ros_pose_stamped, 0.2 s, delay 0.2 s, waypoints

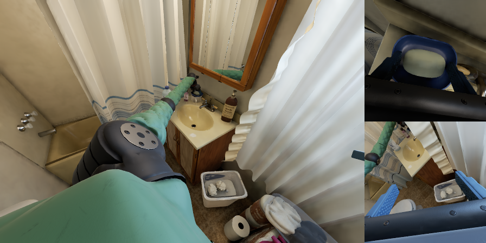R 613 -52 1211, 22 82 -53, 83 -44 -33, 110. L 861 961 875, 46 8 -88, 17 -98 0, 88. Camera 102 73 1495, 41 63 -66, 84 -54 0
right_pose: {position: {x: 0.6134, y: -0.0522, z: 1.2110}, orientation: {x: -0.787, y: -0.382, z: -0.319, w: 0.365}}
right_gripper: {position: 0.1100}
left_pose: {position: {x: 0.8606, y: 0.9611, z: 0.8746}, orientation: {x: -0.966, y: -0.085, z: -0.241, w: 0.021}}
left_gripper: {position: 0.0880}

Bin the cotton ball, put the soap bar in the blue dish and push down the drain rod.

right_pose: {position: {x: 0.6132, y: -0.0522, z: 1.2112}, orientation: {x: -0.786, y: -0.382, z: -0.320, w: 0.365}}
left_pose: {position: {x: 0.8538, y: 0.9596, z: 0.8846}, orientation: {x: -0.966, y: -0.086, z: -0.242, w: 0.020}}
